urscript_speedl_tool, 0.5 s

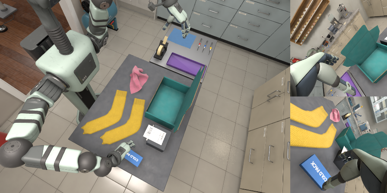R -58 808 80, 18 98 -10, 53 -1 85, 81, tips 13 -7 104, 18 86 105, 3 86 105, -10 86 102. L 157 454 556, 0 100 0, -90 0 43, 81, tips 13 10 103, 18 -89 104, 3 -89 105, -11 -90 102. Base. Camera 929, 5 89 44, 100 -5 0

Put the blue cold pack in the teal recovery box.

speedl(in_tool([-0.010, 0.000, 0.031, 0.00, 0.01, -0.01]), a=5) # right
rq_move(2) # right
set_thumb([0.000, 0.000, 0.000]) # right
set_index([0.000, 0.000, 0.000]) # right
set_middle([0.000, 0.000, 0.000]) # right
set_ring([0.000, 0.000, 0.000]) # right
speedl(in_tool([0.000, 0.001, -0.001, 0.00, 0.00, 0.00]), a=5) # left
rq_move(0) # left
set_thumb([0.000, 0.000, 0.000]) # left
set_index([0.000, 0.000, 0.000]) # left
set_middle([0.000, 0.000, 0.000]) # left
set_ring([0.000, 0.000, 0.000]) # left
set_base([0.000, 0.000, 0.000])
